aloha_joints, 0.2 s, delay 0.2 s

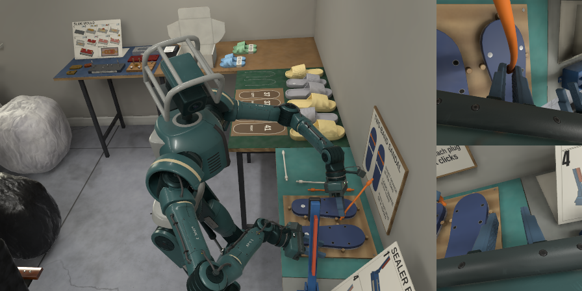R joints 68 55 -103 125 -10 -61 -83, 503 -172 98, 90 15 -41, 17 -99 0, 36. L joints 75 24 -82 80 80 -58 46, 569 -1 104, 25 -47 -85, -20 -88 44, 11. Torso joints 403. Base. Camera 461 -937 1088, -27 76 -60, 96 27 -9
[1.311, 0.410, -1.425, 1.401, 1.404, -1.009, 0.811, 0.10, 1.190, 0.968, -1.796, 2.176, -0.175, -1.067, -1.446, 0.33, 0.403, 0.000, 0.000, 0.000]

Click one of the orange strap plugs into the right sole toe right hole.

[1.313, 0.221, -1.544, 1.287, 1.152, -0.861, 0.481, 0.00, 1.190, 0.968, -1.796, 2.177, -0.175, -1.067, -1.447, 0.33, 0.403, 0.000, 0.000, 0.000]
